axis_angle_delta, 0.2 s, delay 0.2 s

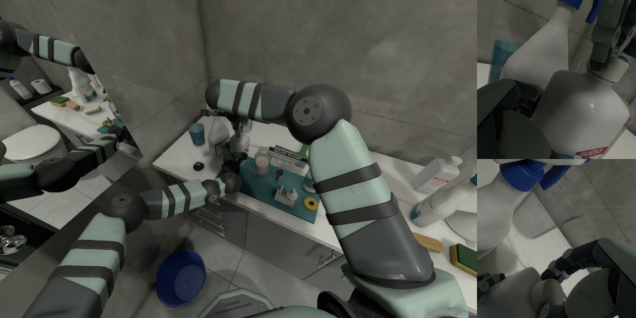R 646 -124 176, -1 -1 -100, 85 -53 0, 21, tips 5 21 104, 20 53 105, 7 58 106, -9 36 46. L 642 -125 94, 63 -73 -27, -76 -65 -2, 58, tips 14 -4 104, 18 -75 105, 4 -75 105, -9 -75 102. Base. Head -12 48. Camera 132 -16 607, 65 -14 -75, -21 -98 0

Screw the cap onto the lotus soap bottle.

right position: 0.0 -0.1 0.0; rotation: -0.09 -0.25 0.97 2.1; gripper: 0.6; thumb: 1.9 2.8 -1.1; index: -0.3 -1.1 -0.4; middle: -0.3 -1.8 -0.8; ring: 0.0 -0.1 0.1
left position: 0.0 0.0 0.0; rotation: -0.09 0.88 0.47 0.1; gripper: 4.4; thumb: 0.1 -3.0 -0.5; index: -0.1 1.6 -0.1; middle: -0.1 1.0 -0.1; ring: 0.0 0.4 0.0
